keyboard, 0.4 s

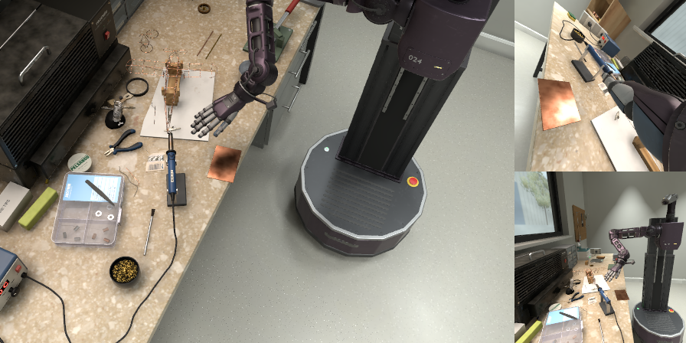R -2 1247 874, -14 99 -9, -85 -16 -50, 24, tips 46 87 63, 22 118 85, 3 129 86, -15 121 82, -33 103 72. Camera 2116, 7 86 51, 100 -8 0

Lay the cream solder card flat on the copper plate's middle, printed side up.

> a3 f9 s2 e1 j1
